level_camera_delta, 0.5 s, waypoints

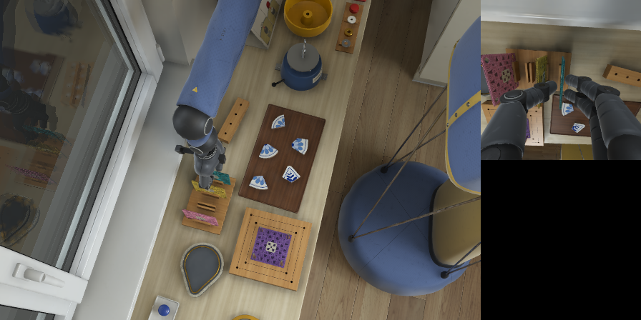R -150 1510 493, 0 100 0, 27 0 96, 12, tips 0 -18 176, 15 17 178, -15 17 179. Camera 1625, -4 94 33, 100 5 0

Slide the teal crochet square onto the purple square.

R500500500500501499488t500508500i500492500m500491499
